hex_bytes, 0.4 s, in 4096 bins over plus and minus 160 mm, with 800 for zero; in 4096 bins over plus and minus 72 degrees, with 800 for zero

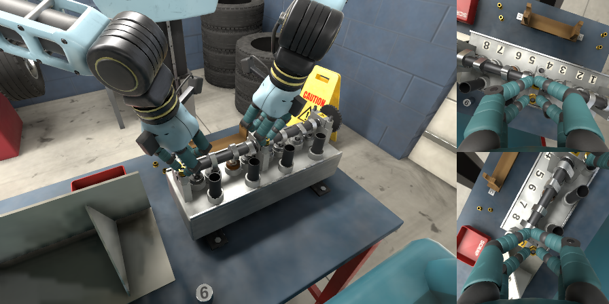R -75 315 334, 15 96 25, 86 0 -52, 0, tips 19 -8 128, 19 4 127, -19 12 130, -19 -11 131. L 66 316 417, -21 96 20, 70 0 71, 0, tips 19 8 128, 19 -6 127, -19 -12 130, -19 12 131. Base. Camera 509, 0 66 75, 100 0 0

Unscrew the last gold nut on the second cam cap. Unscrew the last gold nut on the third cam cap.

7F87F67FC8028027F9F6D80074A84880090087C8008FD87D80070D88B800800800800800800FFE80087183B8007518588007538538008B3857800800800
